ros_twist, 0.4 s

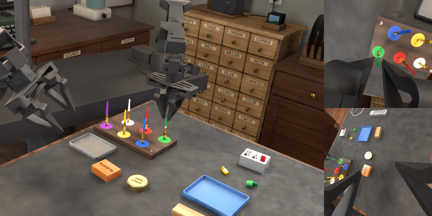R 514 -234 201, 42 49 -77, 62 -77 -15, 66. L 455 119 96, 1 -1 -100, -98 -21 -1, 16. Camera 1185 -601 597, -65 63 -42, 65 75 10

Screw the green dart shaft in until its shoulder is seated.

right_twist: {linear: {x: 0.000, y: 0.000, z: 0.000}, angular: {x: 0.00, y: 0.00, z: 0.00}}
right_gripper: {position: 0.066}
left_twist: {linear: {x: 0.001, y: 0.002, z: -0.001}, angular: {x: -0.03, y: 0.01, z: 1.12}}
left_gripper: {position: 0.016}
